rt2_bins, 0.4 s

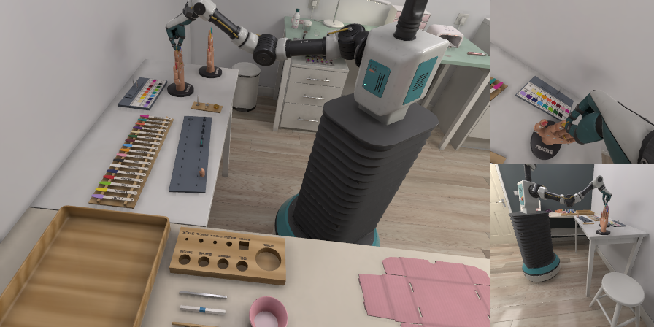R 534 -662 1002, 1 1 -100, 75 -66 0, 0, tips 15 41 123, 18 51 126, 6 45 62, -10 43 56, -22 41 51. Base. Camera 1004 558 1516, -44 -60 -66, -85 53 8

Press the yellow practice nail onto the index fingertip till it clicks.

0 129 127 136 128 128 128 255 128 128 128 128 128 128 128 128 128 128 128 128 128 128 128 128 128 128
